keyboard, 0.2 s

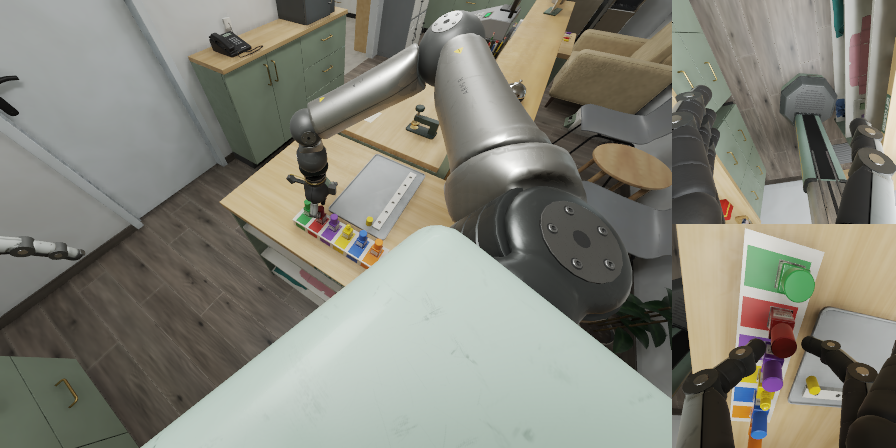R -51 603 454, 3 100 8, 28 -8 95, 34, tips 0 -27 145, 23 102 130, 0 25 146, -23 102 129. L -480 324 108, 0 100 0, 79 0 62, 126, tips 0 76 145, 23 -74 147, 0 -74 147, -23 -74 147. Base. Head -38 57. Camera 1577, 0 84 54, 100 0 0

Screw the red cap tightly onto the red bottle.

R> s1 q4
